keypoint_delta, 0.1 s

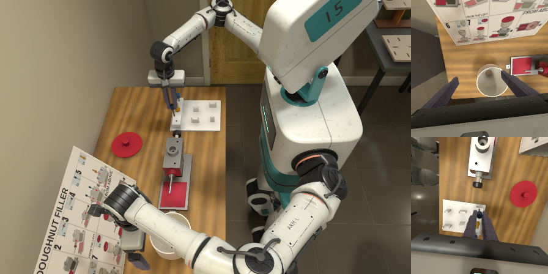R -171 860 809, 0 100 0, -100 0 5, 15. L -200 827 259, 0 100 0, -3 0 100, 128. Base. Camera 1864, -3 80 60, 100 4 0

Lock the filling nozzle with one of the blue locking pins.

R504477451486501500515501499 L500500500 B500500500
